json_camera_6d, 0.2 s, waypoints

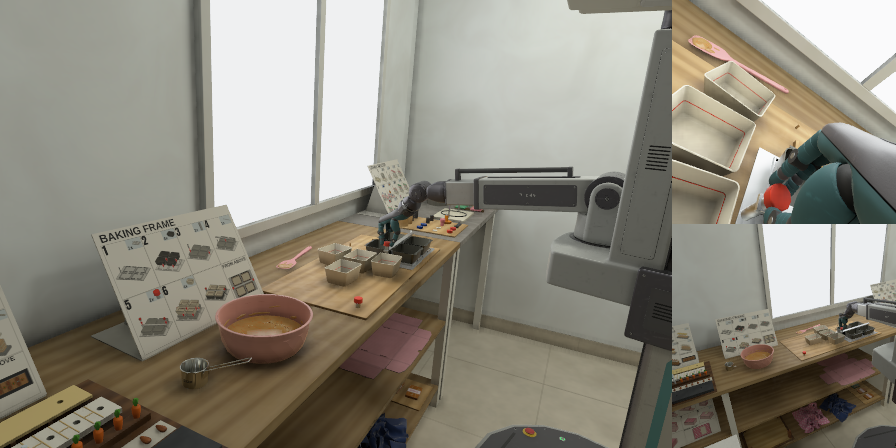R 187 66 1676, -4 97 24, -76 -19 62, 17, tips 14 31 122, 25 62 123, 6 63 123, -8 28 67, -16 30 57. Base. Camera 570, 4 -97 -25
{"arm": {"position": [0.187, 0.066, 1.676], "rotation": [-0.649, 0.152, -0.745, -0.759, -0.186, 0.624], "gripper": 0.017, "thumb": [0.014, 0.031, 0.122], "index": [0.025, 0.062, 0.123], "middle": [0.006, 0.063, 0.123], "ring": [-0.008, 0.028, 0.067], "little": [-0.016, 0.030, 0.057]}, "base": [0.000, 0.000, 0.000]}

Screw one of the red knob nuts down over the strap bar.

{"arm": {"position": [0.186, 0.066, 1.676], "rotation": [-0.913, 0.060, -0.404, -0.406, -0.241, 0.882], "gripper": 0.002, "thumb": [0.017, 0.050, 0.115], "index": [0.022, 0.052, 0.120], "middle": [0.006, 0.054, 0.119], "ring": [-0.008, 0.028, 0.064], "little": [-0.016, 0.031, 0.057]}, "base": [0.000, 0.000, 0.000]}
